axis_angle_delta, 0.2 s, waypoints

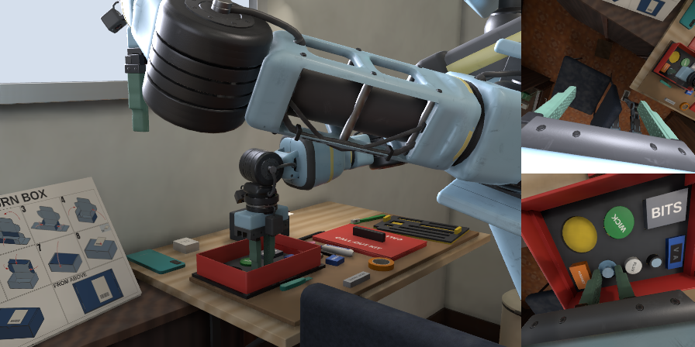R 549 -40 44, -1 0 -100, -24 -97 0, 25. L 490 296 376, 1 0 -100, 0 -100 0, 110. Base. Camera 3 867 438, 51 -84 -19, -86 -52 -1

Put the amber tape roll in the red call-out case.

right position: -0.6 -0.7 2.6; rotation: 0.00 0.00 -1.00 1.5
left position: 0.0 0.0 0.0
base: 0.0 0.0 0.0
